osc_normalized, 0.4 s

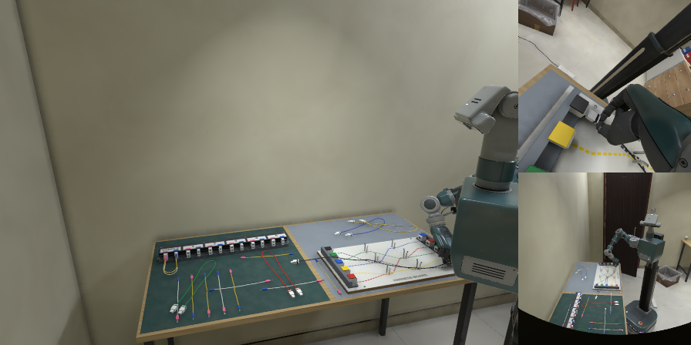R 127 -365 36, 0 0 -100, -74 68 0, 0, tips 16 40 123, 16 55 124, 7 44 66, -10 41 58, -21 40 53. Base. Camera 89 929 745, 55 -78 -29, -82 -57 -2

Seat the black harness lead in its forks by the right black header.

[-0.028, -0.034, 0.008, 0.000, 0.000, 0.000, 1.00, 0.005, 0.020, -0.010, 0.005, -0.020, -0.009, 0.001, 0.008, -0.017, -0.006, 0.004, -0.003, -0.003, 0.012, -0.014, 0.001, 0.001, 0.001]
